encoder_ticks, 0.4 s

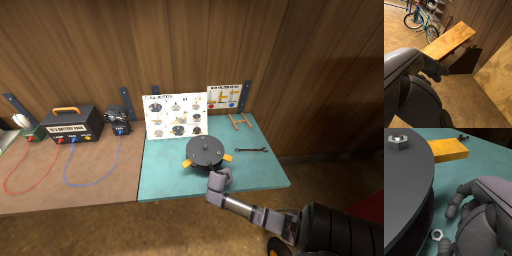R joints -16 24 96 -16 -84 145, 320 -537 25, 42 -19 -89, -59 -80 -11, 17, tips 16 24 109, 23 68 110, 5 44 74, -11 40 66, -27 38 59. L joints 46 6 103 -55 -106 98, 538 460 522, 71 41 -57, 50 -87 0, 96, tips 15 12 123, 26 -105 124, 5 -106 125, -16 -106 122, -40 -102 103. Torso joints 577. Base. Head -58 45. Camera 203 -69 853, 37 -60 -71, -85 -53 0
1860,2319,3143,1862,1090,3699,17,16,24,109,23,68,110,5,44,74,-11,40,66,-27,38,59,2570,2117,3223,1418,842,3167,96,15,12,123,26,-105,124,5,-106,125,-16,-106,122,-40,-102,103,577,0,0,2048,1386,2559

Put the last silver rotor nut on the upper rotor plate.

1863,2318,3137,1861,1095,3700,17,15,24,109,23,68,110,5,44,74,-12,41,66,-27,38,59,2570,2117,3223,1419,842,3167,96,15,12,123,26,-105,124,5,-106,125,-16,-106,122,-40,-102,103,577,0,0,2048,1386,2559
